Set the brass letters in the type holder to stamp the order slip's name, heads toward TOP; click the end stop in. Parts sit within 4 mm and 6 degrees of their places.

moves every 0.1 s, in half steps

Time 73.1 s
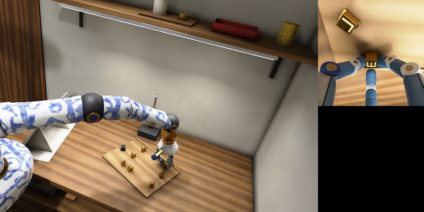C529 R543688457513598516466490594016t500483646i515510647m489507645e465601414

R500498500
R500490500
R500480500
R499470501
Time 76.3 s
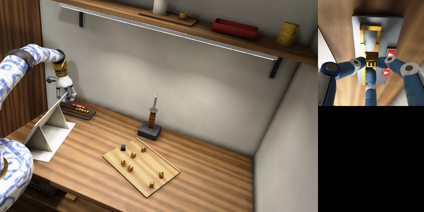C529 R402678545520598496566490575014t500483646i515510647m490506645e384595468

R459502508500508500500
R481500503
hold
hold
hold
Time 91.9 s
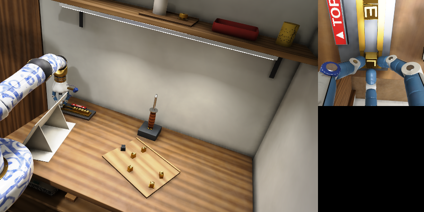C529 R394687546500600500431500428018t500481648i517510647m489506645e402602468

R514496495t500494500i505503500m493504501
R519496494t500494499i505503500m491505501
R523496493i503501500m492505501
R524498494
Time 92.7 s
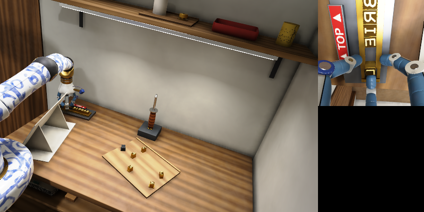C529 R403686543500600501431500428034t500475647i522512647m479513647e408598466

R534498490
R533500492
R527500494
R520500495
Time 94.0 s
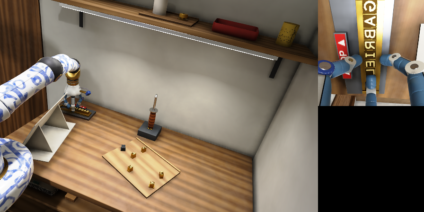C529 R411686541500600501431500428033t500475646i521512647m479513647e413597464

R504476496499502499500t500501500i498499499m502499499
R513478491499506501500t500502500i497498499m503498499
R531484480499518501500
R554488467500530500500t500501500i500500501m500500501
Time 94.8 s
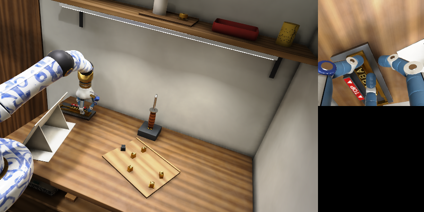C529 R434681527499600502407499464028t500477647i519511646m481511646e428583453

R611500420501566501500
R613500419501566501500
R613500419501566501500
R610500419501566501500
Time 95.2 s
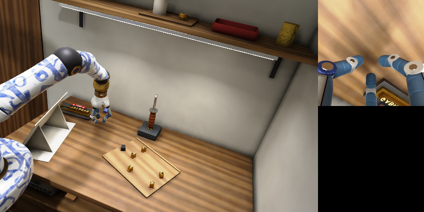C529 R457681511499600504401498511029t500477647i519512646m481511646e439576441

R610498416501566501500
R609498414501566501500
R606500414501566501500
R606502411500566500500
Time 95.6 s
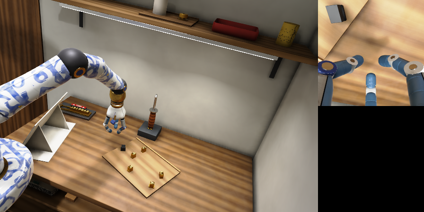C529 R479681493500600506418496557029t500477647i519512646m481511646e446573430

R604500413501566499500
R604498413501566499500
R600498411501566499500
R602500410501566499500
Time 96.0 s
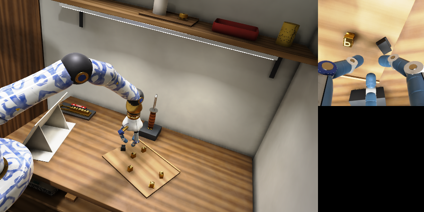C529 R502681474503600506454496589029t500477647i519512646m481511646e452573422

R600500408501564499500
R599500407500564497500
R596502407500566497500
R595504408500566497500
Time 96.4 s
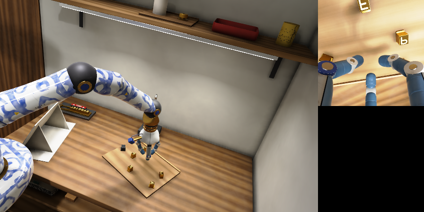C529 R522681455507600505499496600029t500477647i519512646m481511646e457578415

R586510416502558496500
R568516432500546497500
R546514453500532497500
R530508470500520497500
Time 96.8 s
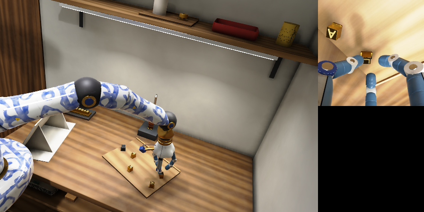C529 R537683440509600502534495594029t500477647i519512646m481511646e463587411

R513502488
R504500496
R500498500499500499500
R500498500
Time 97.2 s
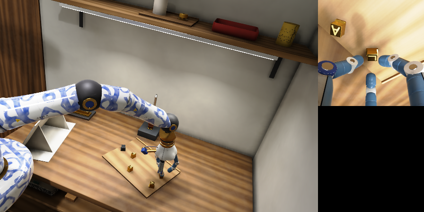C529 R539684439510599502537495593029t500477647i519512646m481511646e463588411

hold
hold
R503504503500498500500
R504508504500496500500
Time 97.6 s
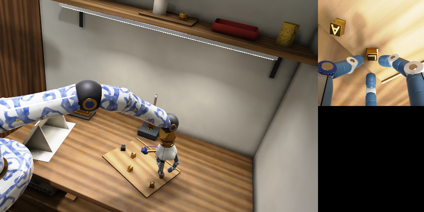C529 R539684439510599501536495593029t500477647i519512646m481511646e463588411

R504516504
R501520501
R500518500
R500512500t500503499i498499500m502499500
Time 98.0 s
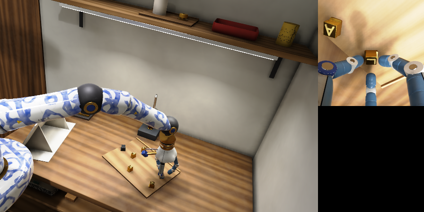C529 R540688439510599501536495593029t500477647i519512646m481511646e464592411

R500508500t500506499i493496500m506496500
R500504500t500505500i492495500m508495500
Rt500504500i496497500m504498500
Rt500499500i501500499m504498500
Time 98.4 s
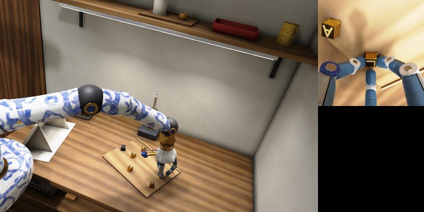C529 R540688439510599502536495593017t500482647i515509647m487507646e464592412

Rt500503499i496497498m502499499
Ri495496497m503499498
Rt500504499
R500490500m501499499
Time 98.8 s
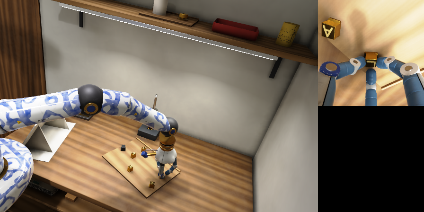C529 R540688439510599501536495593014t500482647i514510646m490506645e464592412

R500480500
R499470501
R496466504500498500500
R488468519500490500500
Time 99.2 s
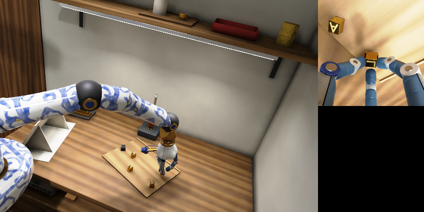C529 R539682440510599502534495594014t500482647i514510646m490506644e463589411

R476474536500482500500
R458478560500470500500i497495499
R440482579500458503500
R425488596499450501500
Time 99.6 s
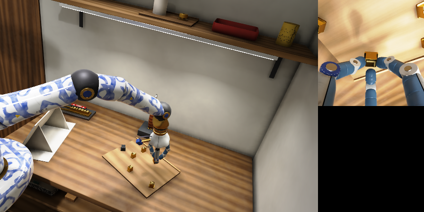C529 R529678454509599504511495599014t500482647i514509647m490506644e459582415

R418494602500444500500
R412498605500442500500
R412500602501442501500
R408500601501442501500
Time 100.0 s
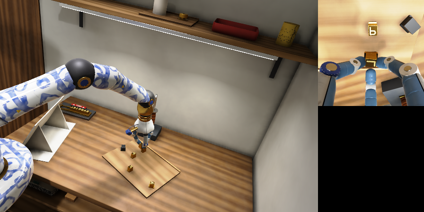C529 R511678475507599508469495595014t500482647i514509647m490506644e453577423

R405498595501442501500
R404498591500442500500
R403500589500442500500
R400500589501442501500
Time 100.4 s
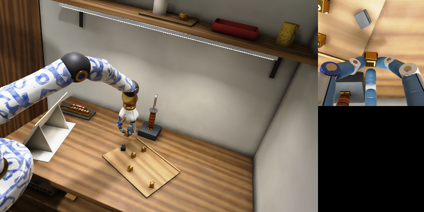C529 R491678495503599510433495574014t500482647i514509647m490506644e448575430

R400498583501444501500
R396498579500444500500
R395498577500442500500
R390500576501442501500
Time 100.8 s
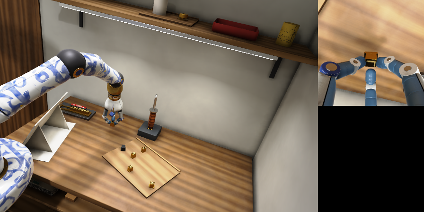C529 R469678511499599510409495540014t500482647i514509647m490506644e442576438

R388500573501442501500
R389498569500444500500
R385498567500442500500
R382500564501442501500
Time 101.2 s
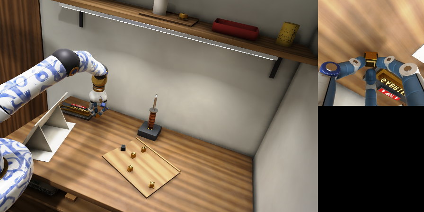C529 R445678526494599509400494499014t500482647i514509647m490506644e434580447

R380498561503442500500
R379498557501444499500
R374498555501442499500
R376500551501444501500
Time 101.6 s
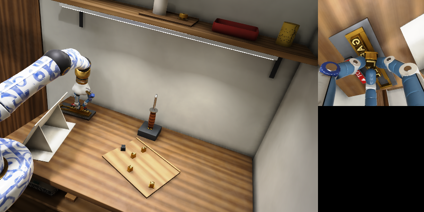C529 R419678537492599506409495459014t500482647i514509647m490506644e424585456

R376500548501444501500
R388502540500450500500
R407506531500460500500
R434504523503472500500
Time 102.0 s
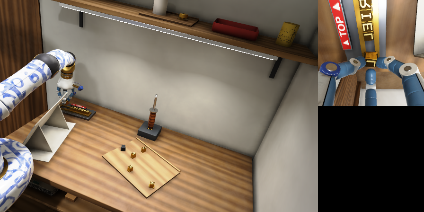C529 R397679545490599503428494431014t500482647i514509647m490506644e410594464

R461502514503482500500
R483500505
hold
hold
R500498500
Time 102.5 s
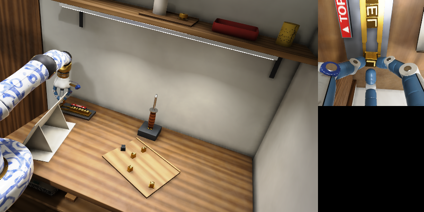C529 R394679546489599503431495427014t500482647i514509647m490506644e407596466

R500500500
R500510497507494499500
R499520496516488496500
R500524494519490494500
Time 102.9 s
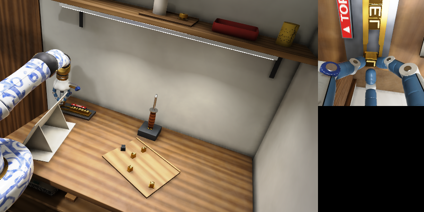C529 R394682546491599509435501424014t500482647i514509647m490506644e409593465

R499522493517496495500e525472486
R500518494513500496500
R499510496508500500500
R497506494
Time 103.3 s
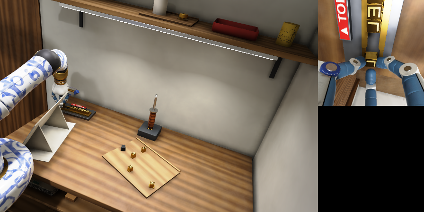C529 R393685545492598517436508424014t500482647i514509647m490506644e412589462

R499502493500500500500
R500502497493500501500
R500502500486500502500
R501504504480500505500
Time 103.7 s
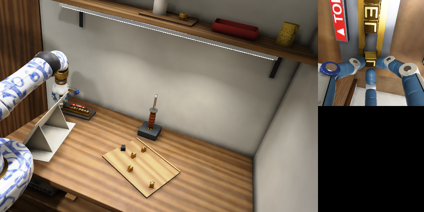C529 R393686545491599511436503423014t500482647i514509647m490506644e412591463

R501504507478500506500i498496498
R500502506484500504500t500501499i499499499
R501500504t500499500i501500500
Rt500499500i501501500m499501500
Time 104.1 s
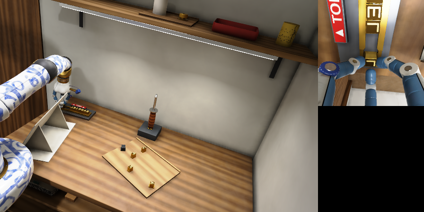C529 R394686546489599502436494424016t500481647i515510647m490506644e407601467

Rt500498500i502501500m498501500
R506500497500502494500t500498500i502501500m497502500
R513498496498506489500t500495500i506503500m493504501
R517496495496508484500i506503500m492505502
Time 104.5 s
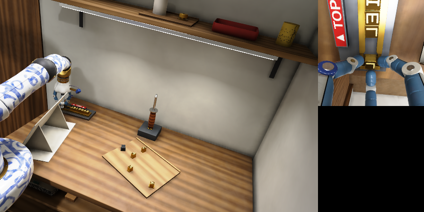C529 R396686545494600501434497425025t500477647i518512647m485508645e406600467

R520498495496508487500m493504502
R523498495498506491500i502500500m495503501
R524498494
R526500493
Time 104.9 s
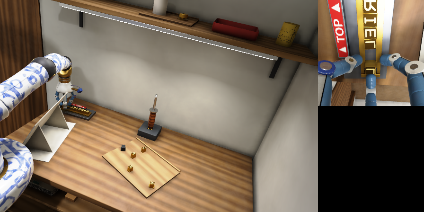C529 R400686544500600500431500428033t500475647i522513647m479512646e406599467

R529500493
R529498493
R524498494
R517500495
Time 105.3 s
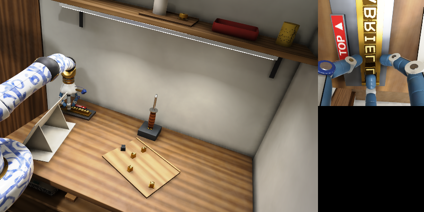C529 R406686543499600500431500428033t500475647i522512647m478512646e410598465

R511500498
R509500498
R509500498
hold
